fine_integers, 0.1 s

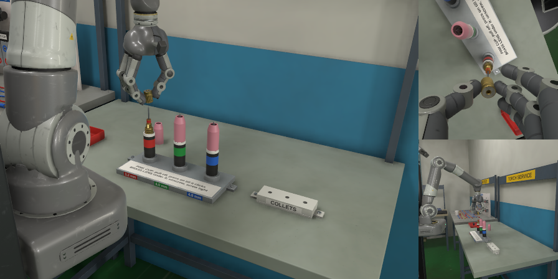R 468 209 221, 0 0 -100, -93 36 0, 17, tips 0 -22 175, 30 28 178, 0 18 180, -30 28 178. Camera -243 -601 570, 70 58 -41, 65 -76 3
46778,20906,22138,-17785,25881,2,1738,0,-2223,17516,3034,2787,17809,0,1845,18037,-3034,2786,17803

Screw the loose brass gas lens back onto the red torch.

46853,20848,21079,-18024,26230,961,294,0,-1967,17404,3034,2780,17815,0,1377,17892,-3034,2837,17826
